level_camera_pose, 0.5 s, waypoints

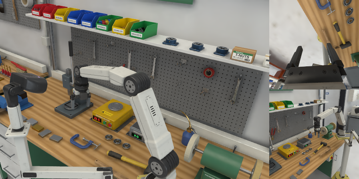R -236 610 987, -8 100 -2, 84 8 54, 68. Camera 980, 3 46 89, 100 -6 0
R441653497492600498584508554068

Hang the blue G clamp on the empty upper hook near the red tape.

R430694522486599497567512573068
